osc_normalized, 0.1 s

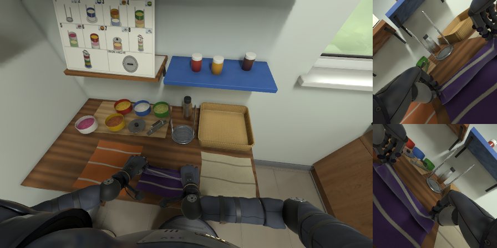R 358 41 56, 31 -1 -95, 92 25 30, 0, tips 11 44 124, 20 49 125, 4 53 127, -12 47 122, -28 49 110. L 370 251 57, 31 0 -95, -92 26 -30, 0, tips 15 -39 125, 22 -53 126, 4 -51 126, -13 -47 122, -28 -49 109. Base. Head 8 52. Camera 125 11 752, 61 9 -79, 14 -99 0

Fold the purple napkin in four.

[-0.019, 0.001, -0.024, 0.001, -0.052, 0.006, 1.00, 0.000, 0.000, 0.000, 0.000, 0.000, 0.000, 0.000, 0.000, 0.000, 0.000, 0.000, 0.000, 0.000, 0.000, 0.000, -0.017, 0.000, -0.024, 0.002, -0.052, 0.002, 1.00, 0.000, 0.000, 0.000, 0.000, 0.000, 0.000, 0.000, 0.000, 0.000, 0.000, 0.000, 0.000, 0.000, 0.000, 0.000, 0.000, 0.000, 0.000, 0.000, 0.000]
